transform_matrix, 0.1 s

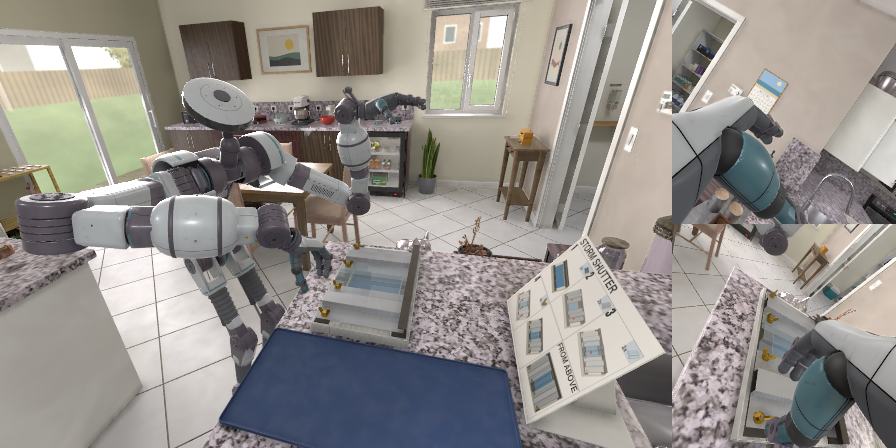R 617 -181 162, 15 0 -99, 3 100 1, 65, tips 21 16 153, 33 101 155, 10 100 155. L 655 374 562, 90 -35 -24, -42 -85 -33, 119, tips 21 14 152, 30 -130 154, 6 -130 154. Base. Camera 1141 -798 731, -52 74 -44, 83 56 -5
right matrix: -0.989 0.032 0.147 0.617 0.033 0.999 0.004 -0.181 -0.146 0.009 -0.989 0.162; gripper: 0.065; thumb: 0.021 0.016 0.153; index: 0.033 0.101 0.155; middle: 0.010 0.100 0.155
left matrix: 0.089 -0.418 0.904 0.655 -0.395 -0.848 -0.353 0.374 0.915 -0.326 -0.240 0.562; gripper: 0.119; thumb: 0.021 0.014 0.152; index: 0.030 -0.130 0.154; middle: 0.006 -0.130 0.154
base: 0.000 0.000 0.000

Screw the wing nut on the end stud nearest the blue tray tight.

right matrix: -0.958 0.030 0.284 0.594 0.035 0.999 0.012 -0.184 -0.283 0.022 -0.959 0.201; gripper: 0.067; thumb: 0.021 0.014 0.153; middle: 0.009 0.101 0.154
left matrix: 0.089 -0.417 0.905 0.654 -0.396 -0.848 -0.352 0.373 0.914 -0.326 -0.240 0.563
